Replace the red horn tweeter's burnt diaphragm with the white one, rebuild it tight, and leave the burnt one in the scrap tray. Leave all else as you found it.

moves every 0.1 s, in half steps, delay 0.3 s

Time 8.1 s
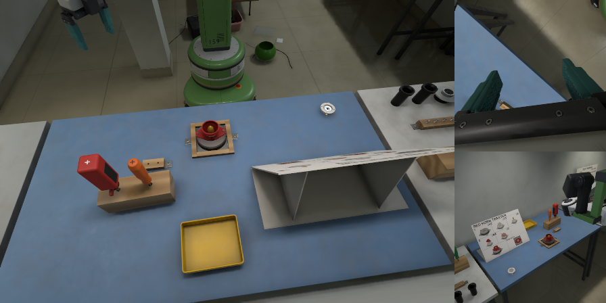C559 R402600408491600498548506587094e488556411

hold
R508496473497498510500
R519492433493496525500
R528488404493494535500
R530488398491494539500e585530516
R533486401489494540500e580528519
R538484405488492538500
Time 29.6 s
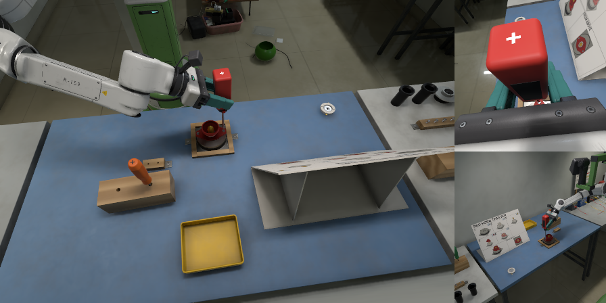C559 R501612359583553518521500402046e373563360

R500512500
hold
hold
hold
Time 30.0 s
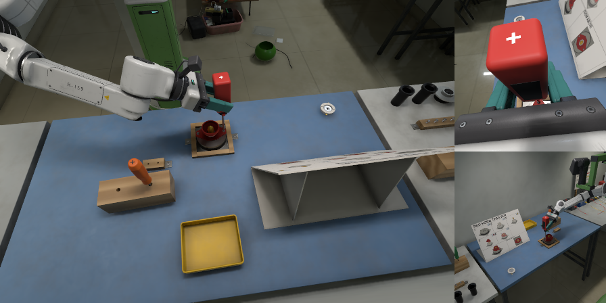C559 R501615359584552518521500402046e372566362

hold
hold
hold
hold
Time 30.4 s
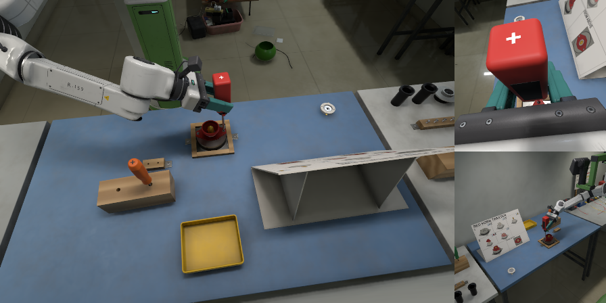C559 R501615359584552518521500402046e372567362

hold
hold
hold
hold
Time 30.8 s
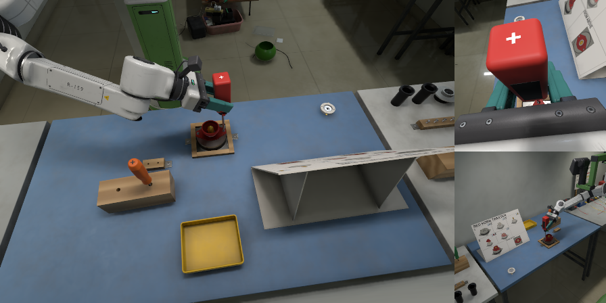C559 R501614359584552518521500402046e372566362

hold
hold
hold
R500512500
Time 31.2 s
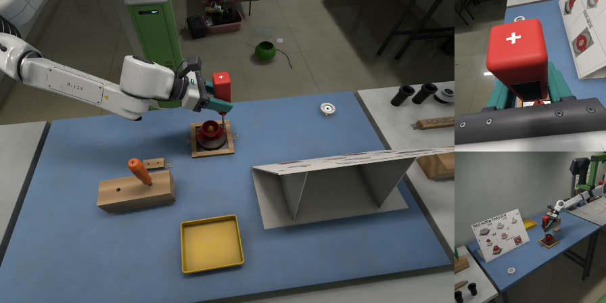C559 R501614359584552518521500402046e372566362

hold
hold
hold
hold
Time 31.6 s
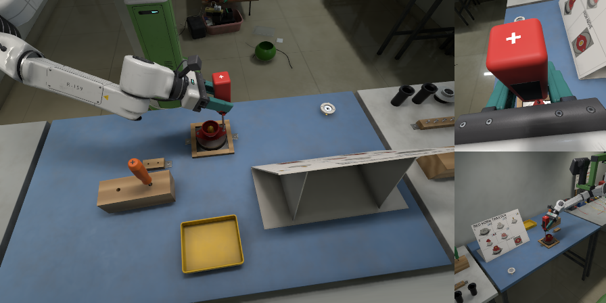C559 R501614359584552518521500402046e372566362

hold
hold
hold
R500514500
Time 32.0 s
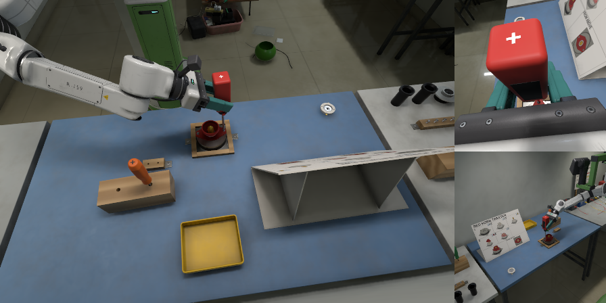C559 R501614358584552518521500402046e372566362

hold
hold
hold
hold
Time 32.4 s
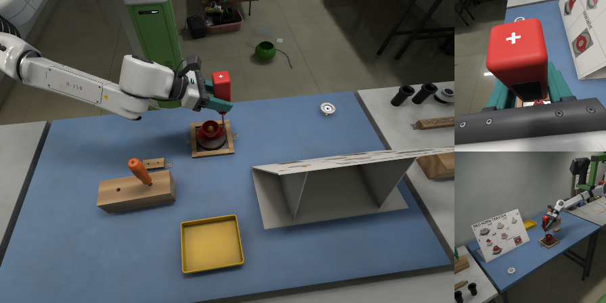C559 R501614358584552518521500402046e372566362

R501514502
hold
R501508502
R500502500
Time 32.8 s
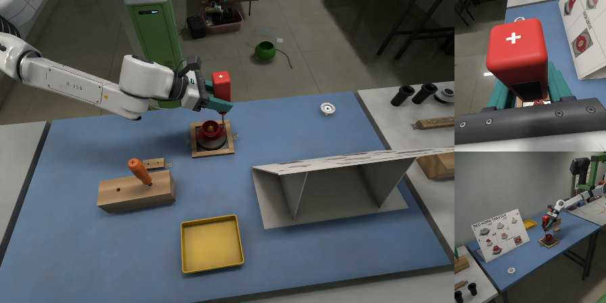C559 R501614358584552518521500402046e372566362

hold
hold
hold
hold
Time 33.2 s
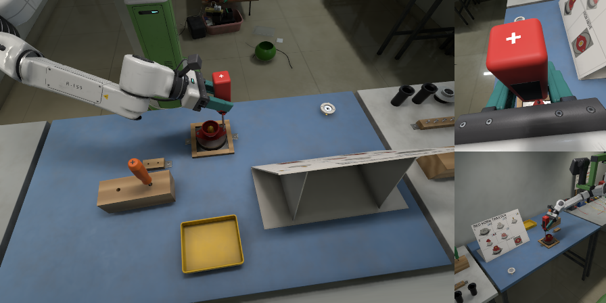C559 R501614359583552518521500402046e372566361

hold
hold
R498496501
R498464501
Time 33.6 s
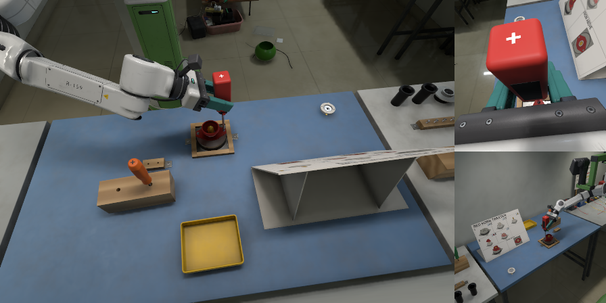C559 R501614359583552518521500402046e372566361

R494432499500500500500
R473432497
R449454494
R427476490
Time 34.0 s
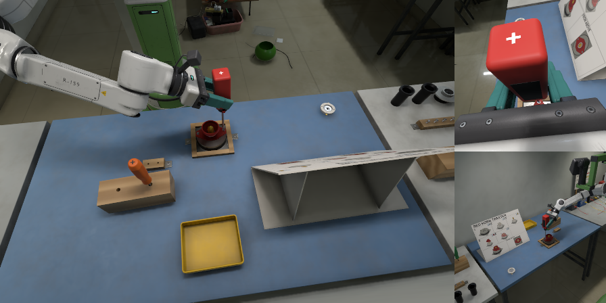C559 R501607359583553518521500402046e371560359

R417492490
R428516492
R450534496
R477552499
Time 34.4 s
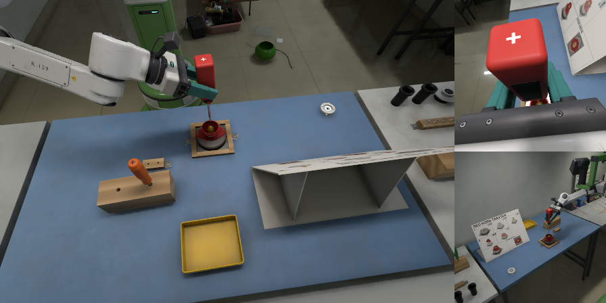C559 R487601357583552518521499402046e359558368

R492560499
R498548501
R500526500
R500514500
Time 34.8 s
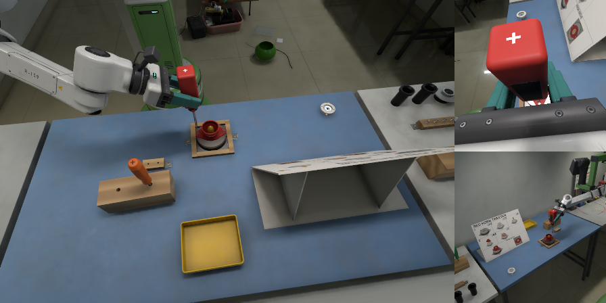C559 R480611356583552518521500402046e356566376

R500512500
R498510501
hold
hold
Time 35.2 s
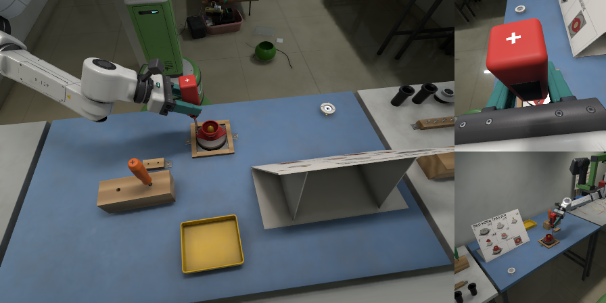C559 R480614356583552518521500402046e356569377

hold
hold
hold
hold
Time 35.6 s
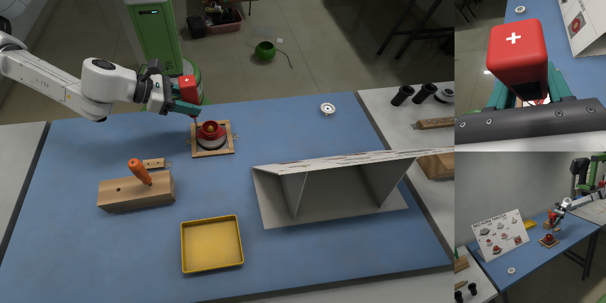C559 R480614356584552518521500402046e356570377

hold
hold
hold
hold
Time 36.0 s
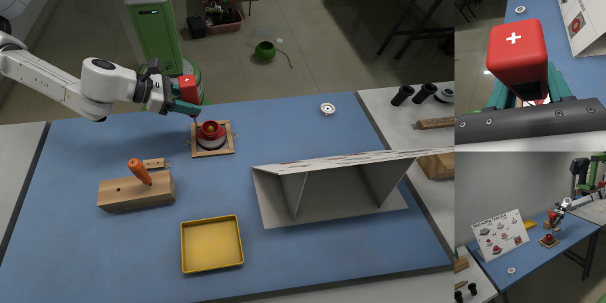C559 R480614356584552518521500402046e356569377

hold
hold
hold
hold
